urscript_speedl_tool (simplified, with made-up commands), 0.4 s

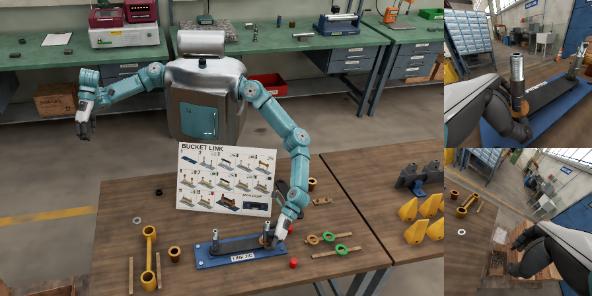R -522 778 1068, 0 100 -1, -24 0 -97, 36, tips 15 21 124, 23 72 125, 7 72 125. L 182 1086 782, -64 77 -1, 0 1 100, 31, tips 16 -15 108, 16 -79 109, 7 -43 67. Base. Camera 1118, 1 62 79, 100 -2 0

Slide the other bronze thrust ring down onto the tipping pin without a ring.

right: speedl(in_tool([0.000, 0.000, 0.000, 0.00, 0.00, 0.00]), a=5)
right: rq_move(157)
right: set_thumb([0.000, 0.000, 0.000])
right: set_index([0.000, 0.000, 0.000])
right: set_middle([0.000, 0.000, 0.000])
left: speedl(in_tool([-0.003, 0.000, -0.032, 0.00, 0.00, 0.00]), a=5)
left: rq_move(168)
left: set_thumb([0.000, 0.000, 0.000])
left: set_index([0.000, 0.000, 0.000])
left: set_middle([0.000, -0.001, 0.011])
set_base([0.000, 0.000, 0.000])
